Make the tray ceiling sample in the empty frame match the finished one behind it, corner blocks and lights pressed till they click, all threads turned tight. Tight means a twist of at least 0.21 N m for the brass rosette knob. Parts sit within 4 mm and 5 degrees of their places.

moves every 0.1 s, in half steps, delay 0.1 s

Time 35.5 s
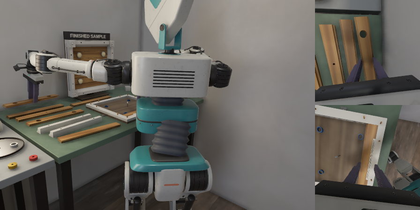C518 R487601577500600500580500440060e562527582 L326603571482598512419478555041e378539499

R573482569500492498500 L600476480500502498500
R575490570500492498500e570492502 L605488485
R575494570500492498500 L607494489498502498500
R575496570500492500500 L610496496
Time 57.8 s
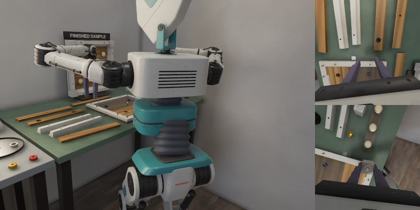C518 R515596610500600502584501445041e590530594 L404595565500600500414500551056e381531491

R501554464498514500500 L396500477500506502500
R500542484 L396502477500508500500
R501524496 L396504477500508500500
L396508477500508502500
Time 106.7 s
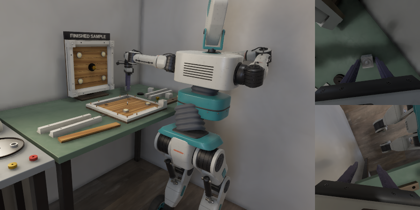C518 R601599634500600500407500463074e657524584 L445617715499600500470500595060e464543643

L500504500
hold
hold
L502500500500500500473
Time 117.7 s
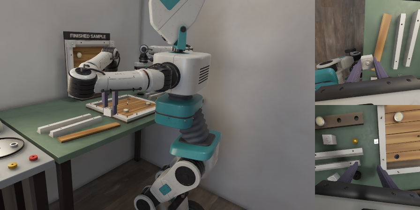C518 R478597669500600499416500446074e551530657 L452593508500600499413500549041e436542437

R483530590502526500500 L536506596502514498500
R484542585502524500500 L534512596502514498500
R487552563502518500500 L535522594502512500500
R493556537502512500500 L533530590502512500500e485506599
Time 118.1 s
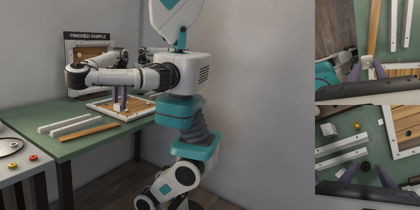C518 R475604685501600499408500460074e542534656 L459595526500600499418501557041e428543463

R495542518 L526540569502510500500
R497524506 L515546547502508500500
L507538523
L503522507
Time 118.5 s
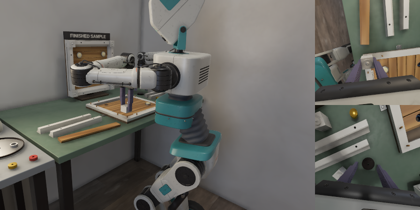C518 R474612689501600499407500464074e541536656 L464605540500600499422500562041e427546475

L500510500
hold
hold
hold
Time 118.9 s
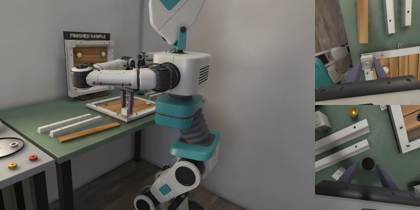C518 R474612689500600500407500464074e541536656 L464606540500600500422500562041e427547475

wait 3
R498506498 L502500500
R496512497502500502500 L506502501
R496520497 L504506501
R500524500 L502510500
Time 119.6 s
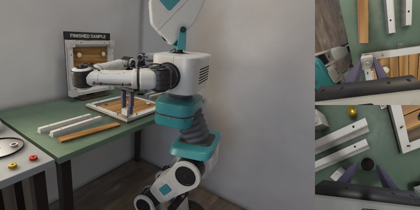C518 R474614688499600500407500464074e541537656 L465607540500600500422500562041e427547476

R500524500 L500514500
R500520500 L500520500
R500514500 L500524500
R498510500 L500526500
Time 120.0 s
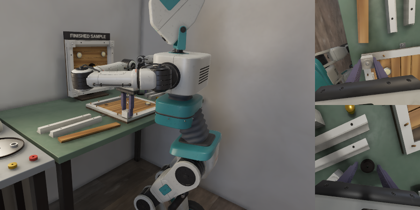C518 R474619688499600500407500464074e541539656 L465611540500600500422500562041e427550475

L500518500
L500520500
L500520500
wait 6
L500512500
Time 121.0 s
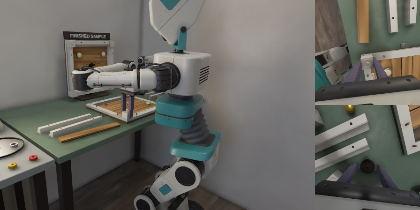C518 R474619688499600500407499464074e541539656 L465611540499600500422500562041e427550475

L500504500
L500500500
L500496500
hold
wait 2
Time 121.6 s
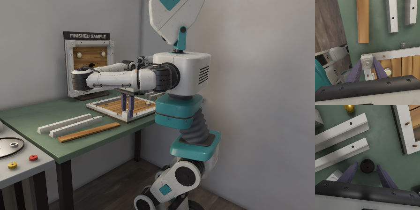C518 R473619688499600500407500464074e541539656 L465611540500600500422500562041e427550475

L500498500
R500500500500500500473 L500502500500500500512
hold
R500502500
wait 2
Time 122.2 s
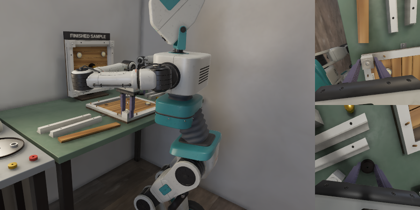C518 R473619688499600500407500464051e541539656 L465611540500600500422500562053e427550475

hold
R500498500500500500494 L500498500
R500488500 L500486500
R500472500 L498472500500500500504
R499448494 L495452493
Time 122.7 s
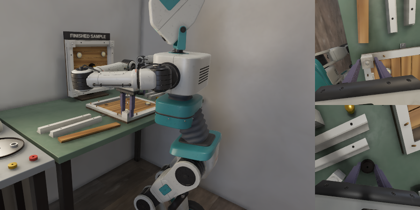C518 R473616688499600500407500464051e541538656 L465608540500600500422500562053e427548475

R497430481 L484438484500502500500
R491436448 L462452456500504500500
R486454417e512472500 L439476432500506500500
R483470398 L427490419500508500500
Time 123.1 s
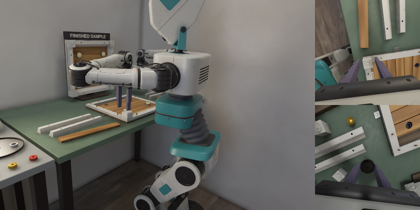C518 R472604678499600501407499464051e544532656 L457598531499600500423499564057e428544463

R483482394 L425496416500508500500
R483492394 L425502418498508500500
R481494392 L425506420498508500500
R482498390 L427514421498508500500
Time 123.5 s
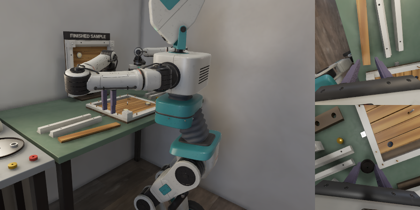C518 R468601654499600501407500464051e543530656 L441598513500600501428500569057e435545439

R483500392e467484489 L430524423500508502500
R483500392 L444540439500506502500
R481500392 L462550458
R481502394 L481540479
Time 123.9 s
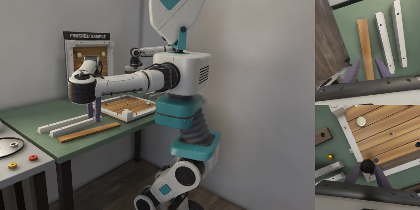C518 R464601631499600501407500464051e535527653 L428606500501600501431500572057e443548426

R483504394 L493524493
R483504392498500500500
R483508394e442488469 L500502500
R485514409e444490468
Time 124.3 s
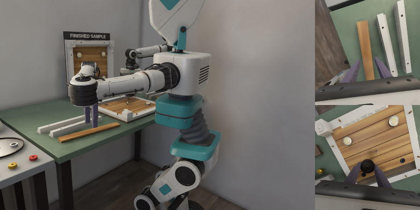C518 R460602607500600501407500464051e523525647 L427609499500600500431500572057e443549425

R488516428
R492516456 L502500502500502500500
R496516483498498500500
L500500500
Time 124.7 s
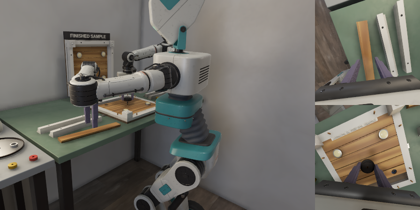C518 R458606597500600500407500463051e516525643 L428609499500600500431500573057e443549425

R500502500
hold
hold
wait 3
R500506502 L502518500
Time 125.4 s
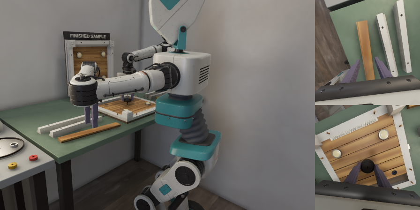C518 R458606597500600500407500463051e516525643 L427610499500600500431500573057e443549425

R500512502 L502534500
R500516502 L502532500
R500518500 L500524498
R500520500 L500516500
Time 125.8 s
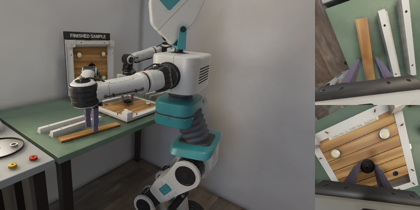C518 R458609597500600500407500463051e516527643 L428616499500600500431500573057e444551425

R500518500 L500508500
R500514500 L500504500
R500508500
R500504500
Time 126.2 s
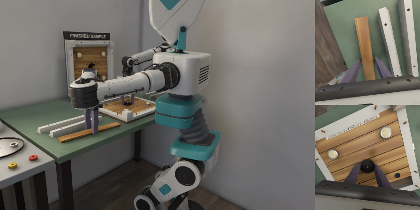C518 R458612597500600500407500463051e515528643 L428617499500600500431500573057e444551425

hold
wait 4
L500500502
R502498500
hold
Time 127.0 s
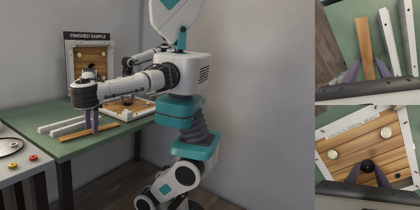C518 R458613597500600500407500463051e515528643 L428617499500600500431500573057e444551425

hold
hold
R500500500500500500516 L500500500500500500476
hold
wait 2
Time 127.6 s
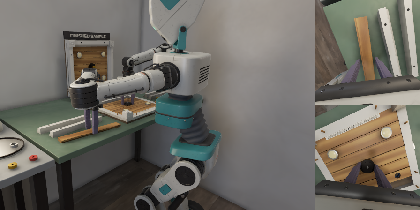C518 R458612597500600500407500463067e515528643 L428617499500600500431500573057e444551425

hold
hold
R500494500500500500489 L500492500
R500482500 L500482500
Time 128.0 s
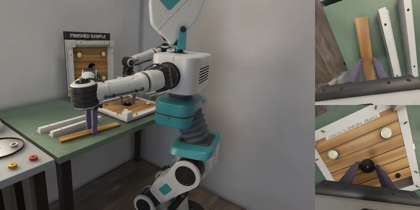C518 R458612597500600500407500463067e515528643 L428616499500600500431500573041e444551425

R500462500 L500462500
R500442500 L500440500e495476503
R500440498 L500428500
R500462500 L500430500
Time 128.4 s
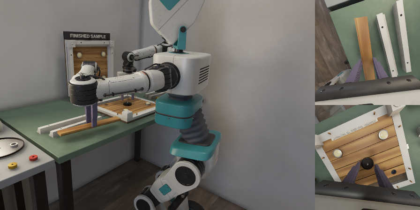C518 R458601597500600500407500463056e517524643 L428605499500600500431499573041e443547426

R500482500 L500444500
L500466500
L500484500
L500494500
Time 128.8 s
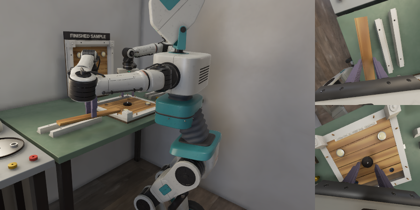C518 R458599597500600500407500463056e517523643 L428596499500600500431500573041e442544426

hold
hold
B500500496
B500500486
B500500471
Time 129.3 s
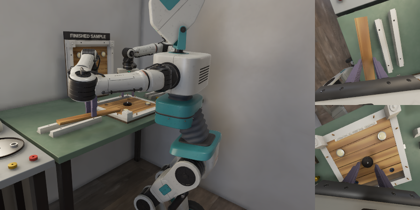C518 R459599597500600500407500464056e519523643 L428596500500600500432500573041e441544428

R502500502 L500500502 B500500456
L499500504 B500500444
R502500502 B500500436
B500500431
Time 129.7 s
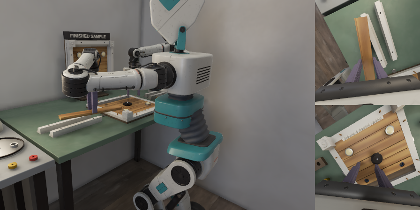C518 R471599609500600500403500478056e540523646 L426596517500600500443500582041e427544446

L502498500500502502500 B500500430
B500500433
R500500500 L500500500500500500500 B500500439
B500500448
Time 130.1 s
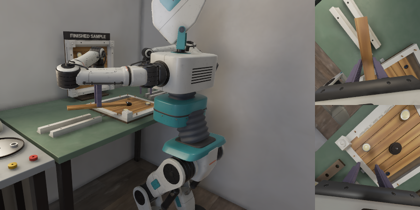C518 R491599622500600500400500498056e565523644 L428596542499600500462500593041e414544472

B500500460
B500500475
R498500500 L498498498 B500500490
R496500497
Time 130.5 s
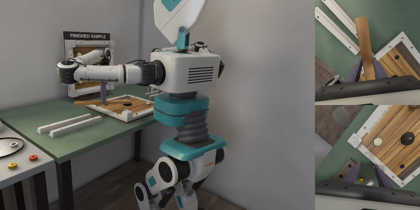C518 R502599627500600500400500509056e575523642 L430596554500600500472500596041e410544483

L498500498
R500500500
hold
hold
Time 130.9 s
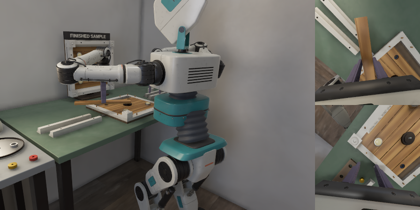C518 R502599627500600500400500509056e575523642 L430596553500600500472500596041e410544482

hold
R507492505500498500500 L501492510500498500500
R518486515500494500500 L500484524500494500500
R536484532500490500500 L501484551500486500500
R554488546500486500500 L501486575500478500500
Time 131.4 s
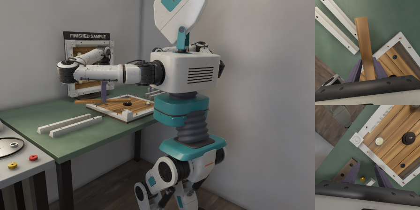C518 R504597629500600500400500506056e580523642 L430594557500600500468500595041e410544489

R569492557500480500500 L504490596500474500500
R578496564500478500500 L505494606502472500500
R579498566500478500500 L502498609502470502500
R579500566500478498500 L502498609502470502500
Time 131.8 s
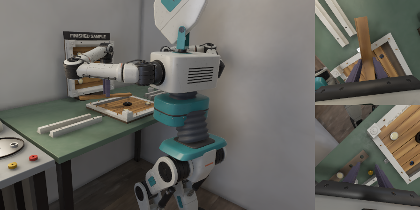C518 R520596642499600500400499491056e597526642 L431593578501600499450501586041e411543511

R579502566500478498500e569512486 L502502611502470502500
R579508566500476498500 L502508611504470501500
R577516566500478500500 L502518607504470501500
R572528561500480500500 L501530601502472502500
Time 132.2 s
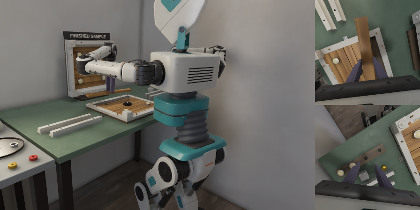C518 R537597656500600500404500474056e612530638 L432594602501600499431501573041e419542533

R558542549502484498500 L501546577502480502500
R538550532502488498500 L499556548504486503500
R518538515 L497546522
R505522505500498500500 L499526508
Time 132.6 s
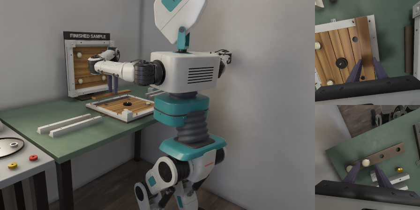C518 R548606666500600500407500463056e617535637 L432604616500600500422500562041e426546542

L500510502
R500502500
hold
hold
